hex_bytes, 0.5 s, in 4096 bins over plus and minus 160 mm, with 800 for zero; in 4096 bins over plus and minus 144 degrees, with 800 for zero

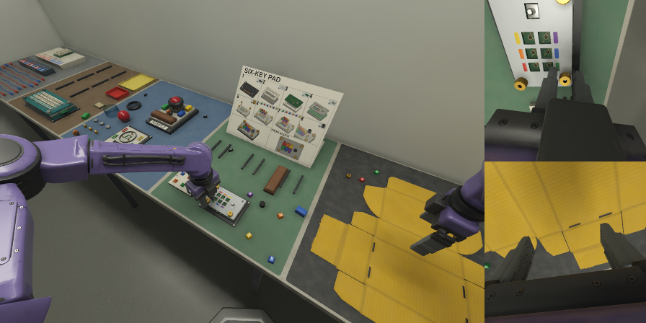R 446 485 197, 0 100 0, -66 0 -75, 94. L -119 602 359, 0 100 0, -69 0 -72, 24. Base. Camera 638, 0 75 66, 100 0 0

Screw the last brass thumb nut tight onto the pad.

62564889880080172E33478C9256107FF8007DFBFB800800800
